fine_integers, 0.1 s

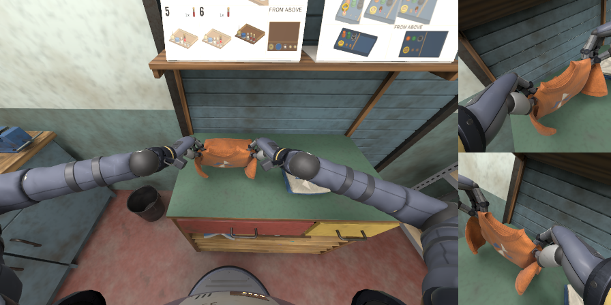R 532 -86 987, 29 41 -86, 90 20 40, 0, tips 13 54 119, 24 57 126, 4 59 127, -12 49 122, -28 52 110. L 535 107 987, 26 -42 -87, -89 24 -39, 0, tips 13 -53 119, 25 -57 126, 3 -59 126, -12 -50 122, -28 -53 109. Base. Head 0 47. Camera 138 -1 1432, 68 0 -74, 0 -100 0
53174,-8552,98746,-18014,-24251,-8138,0,1343,5364,11861,2431,5691,12598,412,5894,12731,-1229,4926,12206,-2795,5189,10955,53543,10696,98748,17502,-24492,7948,0,1329,-5341,11879,2478,-5655,12575,304,-5885,12591,-1227,-5035,12164,-2761,-5284,10895,0,0,0,-23,8194

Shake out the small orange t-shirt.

45257,-8159,91671,-18192,-24002,-7744,0,1981,7494,10457,1923,3447,11550,500,4409,11980,-1230,4923,12206,-2794,5280,10955,46219,10937,91623,17757,-24279,7588,0,1961,-7551,10424,1926,-3472,11519,455,-4660,11997,-1228,-5088,12167,-2759,-5287,10897,-64,0,2,-28,8195
